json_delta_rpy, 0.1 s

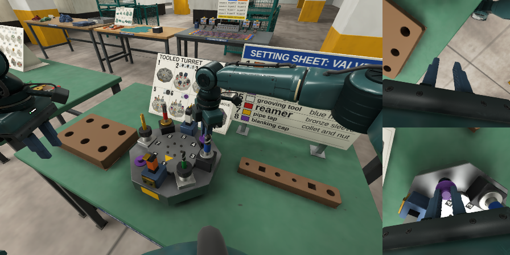R 524 -1 127, 0 0 -100, -91 -41 0, 19. L 349 373 215, 0 1 -100, -100 -9 0, 29. Base. Head 6 40. Camera 114 8 506, 76 7 -64, 10 -100 0

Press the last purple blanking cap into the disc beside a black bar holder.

{"right": {"position": {"x": 0.5, "y": 0.1, "z": -4.6}, "rotation": {"roll": 0.3, "pitch": 0.0, "yaw": 0.0}, "grip": 0.00}}
